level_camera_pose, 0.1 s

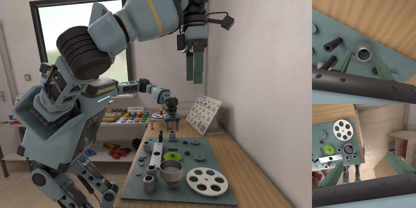R 104 24 441, 0 100 0, -5 0 -100, 110. L 102 432 1077, 0 100 0, 99 0 12, 60. Base. Camera 517, -1 21 98, 100 4 0
R526506360500600500495500400110 L525608519500600500599500512060 B500500500

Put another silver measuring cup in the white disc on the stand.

L526613519
